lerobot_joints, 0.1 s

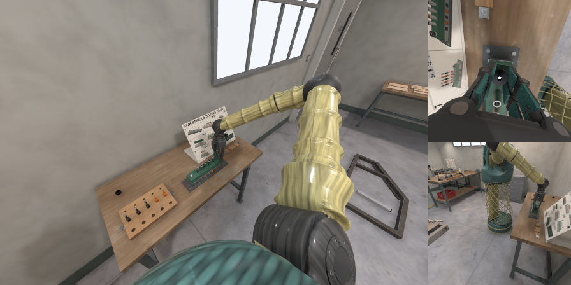R joints 133 67 17 108 -83 -55 -52, 615 -539 916, 0 1 -100, -99 17 0, 25. Torso joints 750. Base. Camera 114 -57 1609, 57 -51 -64, -66 -75 0
{"j1.pos": 133.3, "j2.pos": 67.3, "j3.pos": 16.9, "j4.pos": 107.9, "j5.pos": -83.1, "j6.pos": -54.9, "j7.pos": -52.0, "grip.pos": 22, "t1.pos": 750.5, "forward.pos": 0.0, "left.pos": 0.0, "turn_left.pos": 0.0}

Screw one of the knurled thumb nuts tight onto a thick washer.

{"j1.pos": 133.7, "j2.pos": 66.2, "j3.pos": 15.7, "j4.pos": 107.6, "j5.pos": -81.8, "j6.pos": -54.3, "j7.pos": -27.1, "grip.pos": 0, "t1.pos": 750.0, "forward.pos": 0.1, "left.pos": 0.0, "turn_left.pos": 0.0}
